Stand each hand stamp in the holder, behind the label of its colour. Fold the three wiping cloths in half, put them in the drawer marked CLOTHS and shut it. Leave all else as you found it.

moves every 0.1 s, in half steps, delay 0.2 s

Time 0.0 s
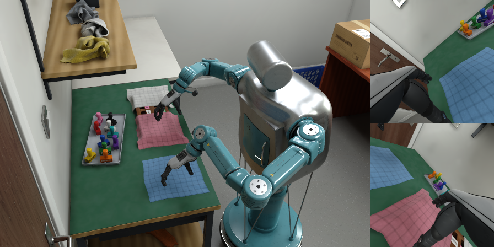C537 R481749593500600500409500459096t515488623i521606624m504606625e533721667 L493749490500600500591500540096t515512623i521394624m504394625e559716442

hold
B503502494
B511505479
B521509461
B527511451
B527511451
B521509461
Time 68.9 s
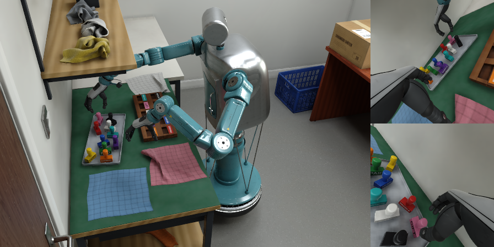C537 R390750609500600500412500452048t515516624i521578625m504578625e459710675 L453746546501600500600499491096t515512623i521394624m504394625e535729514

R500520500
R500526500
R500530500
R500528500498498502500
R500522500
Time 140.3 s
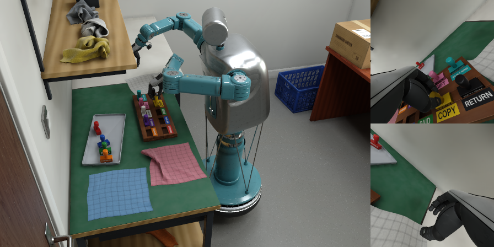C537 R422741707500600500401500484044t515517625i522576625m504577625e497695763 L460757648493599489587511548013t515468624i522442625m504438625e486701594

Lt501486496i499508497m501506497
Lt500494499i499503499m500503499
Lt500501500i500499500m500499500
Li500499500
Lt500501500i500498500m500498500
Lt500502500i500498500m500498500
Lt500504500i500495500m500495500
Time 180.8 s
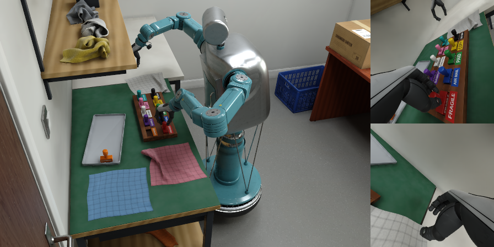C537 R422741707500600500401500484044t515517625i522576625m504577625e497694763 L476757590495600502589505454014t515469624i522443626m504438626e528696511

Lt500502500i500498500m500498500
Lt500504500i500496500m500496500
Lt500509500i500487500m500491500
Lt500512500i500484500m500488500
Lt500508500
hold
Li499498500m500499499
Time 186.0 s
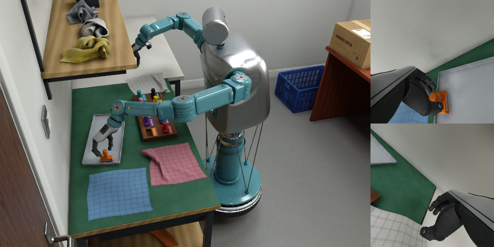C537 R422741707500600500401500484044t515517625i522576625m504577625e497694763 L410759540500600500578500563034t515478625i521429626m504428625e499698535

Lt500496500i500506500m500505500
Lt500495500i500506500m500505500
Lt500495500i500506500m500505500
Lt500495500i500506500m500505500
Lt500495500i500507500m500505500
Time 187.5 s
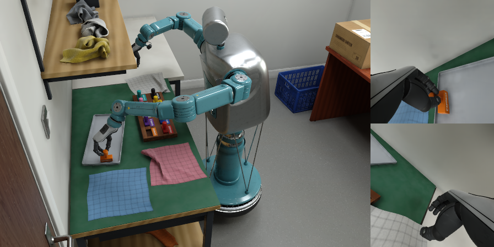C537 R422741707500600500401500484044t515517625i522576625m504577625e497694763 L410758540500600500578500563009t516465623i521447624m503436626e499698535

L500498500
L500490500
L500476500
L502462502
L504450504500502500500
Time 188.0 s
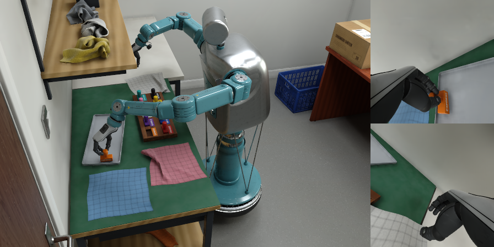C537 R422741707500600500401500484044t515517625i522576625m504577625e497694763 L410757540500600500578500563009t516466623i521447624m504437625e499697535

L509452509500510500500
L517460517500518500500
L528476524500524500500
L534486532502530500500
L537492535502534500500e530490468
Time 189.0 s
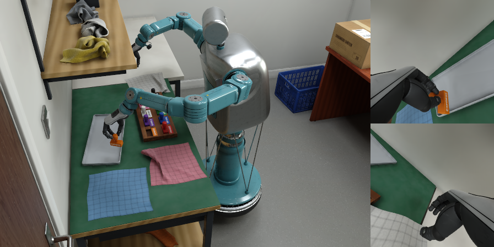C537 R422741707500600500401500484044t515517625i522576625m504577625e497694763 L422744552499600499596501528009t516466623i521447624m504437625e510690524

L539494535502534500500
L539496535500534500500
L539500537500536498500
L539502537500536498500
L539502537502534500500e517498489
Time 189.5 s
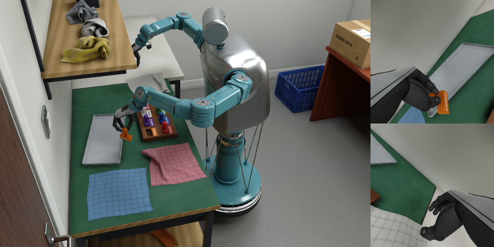C537 R422741707500600500401500484044t515517625i522576625m504577625e497694763 L433743562499600499600501496009t516466624i521447624m503437625e516690518

L539504535502534500500
L539504535500534500500
L537506537500536500500
L537504537500536500500
L539504535500534498500
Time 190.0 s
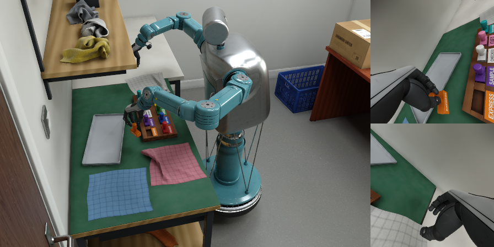C537 R422741707500600500401500484044t515517625i522576625m504577625e497694763 L443744572499600500593501464009t516466624i521447624m503437625e521691515

L539506535500534498500
L539506537502534500500
L535510534502532500500
L528516528500526498500t499489496m501510496
L519522519500518498500e498504500
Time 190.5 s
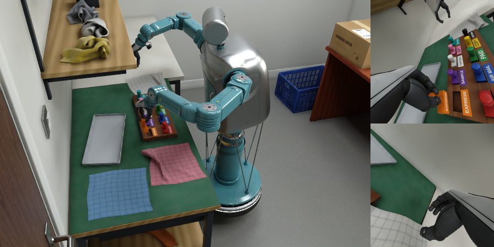C537 R422741707500600500401500484044t515517625i522576625m504577625e497694763 L453745582499600500577501437009t516466624i521447624m503437625e522693514

L511522511500510500500
L504518506
L502512502500502500500
Li500502500
hold
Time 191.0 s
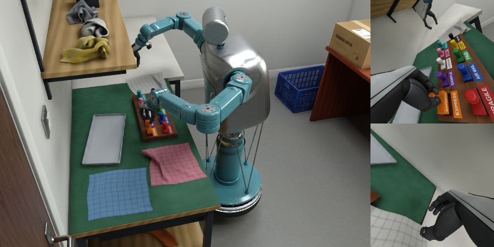C537 R422741707500600500401500484044t515517625i522576625m504577625e497694763 L457750585499600500569500428009t515466624i521447624m503437625e522694515

hold
L500500500
L502502502498498502500
L504506502498498504500
L504508502498498506500
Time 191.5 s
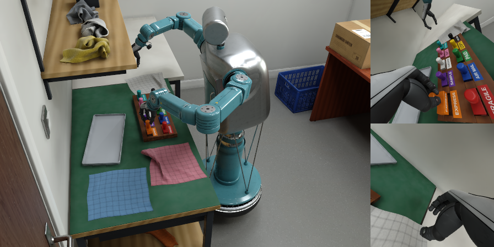C537 R422741707500600500401500484044t515517625i522576625m504577625e497694763 L457751585499600500569501428009t515466624i521447625m504437625e522695514

L502510500
L502510500
L500512500
L500512500
L500512500
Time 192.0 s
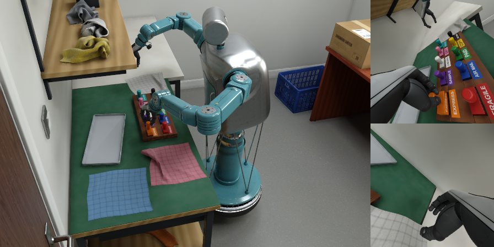C537 R422741707500600500401500484044t515517625i522576625m504577625e497694763 L457753585496600499570502429009t515466624i521447625m504437625e522696514

L500512500
L500500500t498486496i499504498m501511495
Lt498485495
hold
Lt500485495
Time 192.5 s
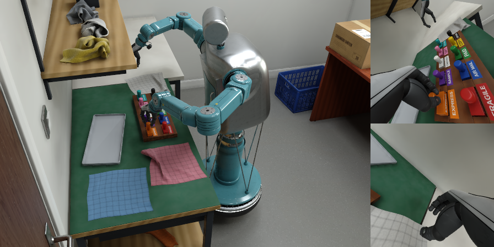C537 R422741707500600500401500484044t515517625i522576625m504577625e497694763 L457754586496600499570502429009t515466624i521448624m504437625e522697514

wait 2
Lt500486495i500502499
Lt499488497i500501500m501510496
L502500500500500502500
hold
L502498500498498502500
L502498500498498504500
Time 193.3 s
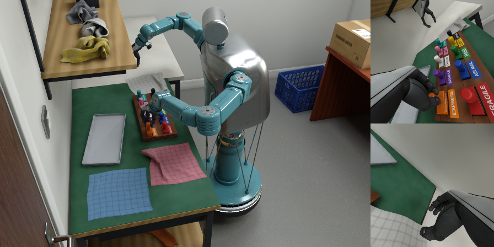C537 R422741707500600500401500484044t515517625i522576625m504577625e497694763 L457754586496600499570502429009t514466624i521447625m504437625e522697514

L502500500500498504500
L502504500
L502506500
L500508500
L500508500
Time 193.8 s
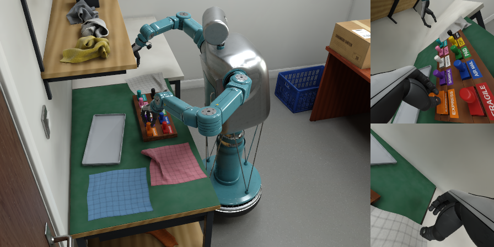C537 R422741707500600500401500484044t515517625i522576625m504577625e497694763 L458754586493600499571504430009t514466624i521447625m504437625e523697514

L500510500
L500508500
L500508500
L500508500
L500500500t500488496i500502499
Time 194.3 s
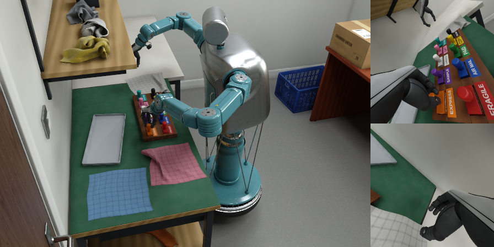C537 R422741707500600500401500484044t515517625i522576625m504577625e497694763 L458757586493600499571504430009t514466624i521447625m504437625e523698514

Lt501485494i500503498m501511495
hold
Lt500485495i500503499
Lt500486495
hold
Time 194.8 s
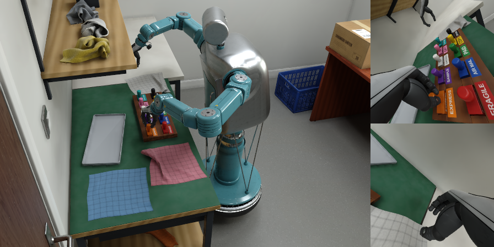C537 R422741707500600500401500484044t515517625i522576625m504577625e497694763 L458757586493600499571504430008t515465624i521447624m504437625e523698514

hold
Lt500493498i500501499m500505498
Lt500501500i500499500m500500501
Lm500499500
Lt500501500i500498500m500498500
Lt500502500i500497500m500498499
Lt500503500i500496500m500497500
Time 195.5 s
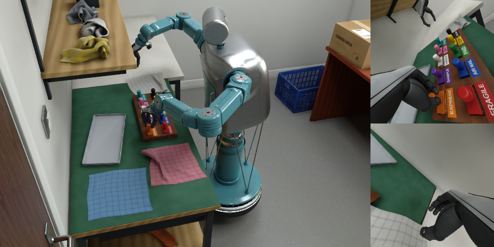C537 R422741707500600500401500484044t515517625i522576625m504577625e497694763 L458757586493600499571504430011t515467624i521447624m504435626e523698514

Lt500509500i500486501m500492500
Lt500514500i500481501m500487500
Li500484501m500490500
Li500491500m500496500
Li500496500m500501500
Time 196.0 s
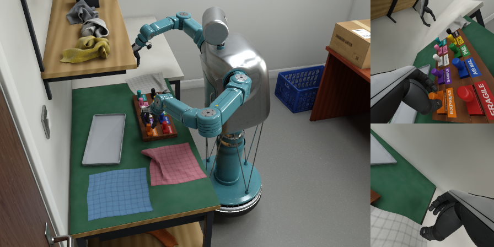C537 R422741707500600500401500484044t515517625i522576625m504577625e497694763 L458757586493600499571504430030t515475624i521433625m504427625e523698514

hold
hold
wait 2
L500496500
L500490500
L500480500
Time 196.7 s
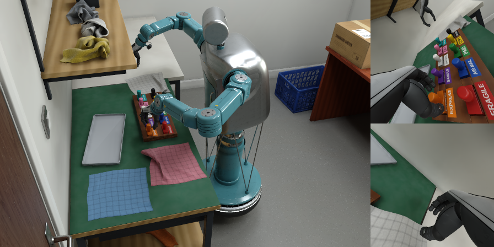C537 R422741707500600500401500484044t515517625i522576625m504577625e497694763 L458757586493600499571504430044t515482624i521424625m504423625e523698514

L500468500
L502458498500498500500
L504456496502492500500
L509460491502488502500
L515466487504482504500
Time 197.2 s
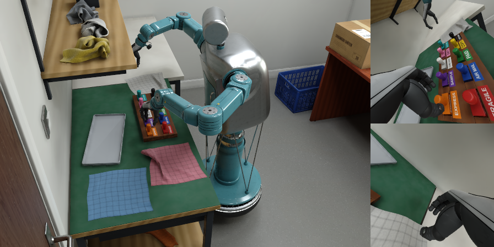C537 R422741707500600500401500484044t515517625i522576625m504577625e497694763 L458749585493600499572504430044t515482624i521424625m504423625e524696513

L519470483506476504500
L523474480508472503500
L523478480508472503500
L523480480506472504500
L521482480506474504500
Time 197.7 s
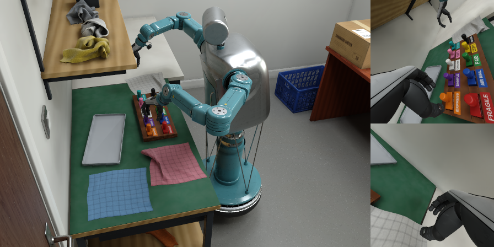C537 R422741707500600500401500484044t515517625i522576625m504577625e497694763 L463741581490599502584510447044t515482624i521424625m504423625e531693510

L517484485504480502500
L513490489504486502500
L506494496502492500500
L502498498500496500500
hold
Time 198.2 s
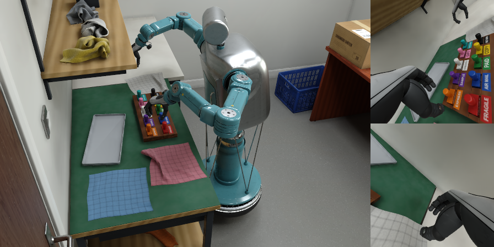C537 R422741707500600500401500484044t515517625i522576625m504577625e497694763 L467737577487599505592514464044t515482624i521424625m504423625e539694507

hold
hold
B494504500
B485511500
B474519500
B465526500
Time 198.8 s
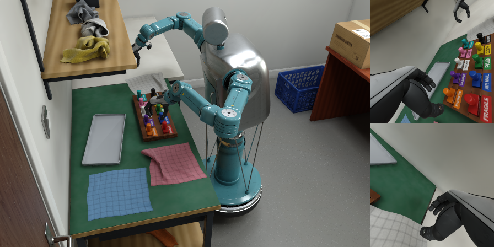C537 R422741706501600500401501484044t515517625i522576625m504577625e498694763 L467737577487599505593514465044t515482624i521424625m504423625e540693507

B458531500
B453534500
B451536499
B451536499
B453534500
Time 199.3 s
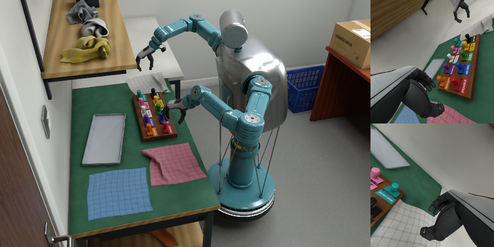C537 R445741697500600500401501484044t515517625i522576625m504577625e520694754 L490737568487599505593514465044t515482624i521424625m504423625e562693498

B458531500
B465526500
B473519500
B483512500
hold
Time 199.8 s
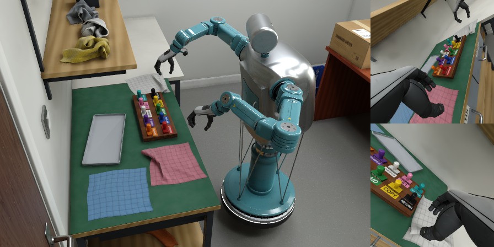C537 R474740686500600500401500485044t515517625i522576625m504577625e549694743 L519737556487599505592514465044t515482624i521424625m504423625e590693486

hold
hold
hold
hold
hold
